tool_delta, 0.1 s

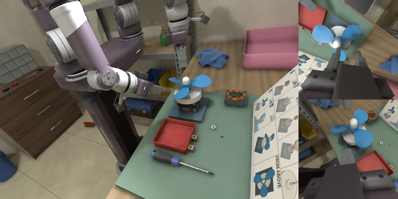R -45 319 500, 59 64 49, 65 0 -76, 0. L 70 272 593, 0 100 1, 16 -1 99, 42. Base. Camera 497, -14 57 81, 97 24 0

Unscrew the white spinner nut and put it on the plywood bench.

R500500500500500500501 L495473508501500547500 B500500500
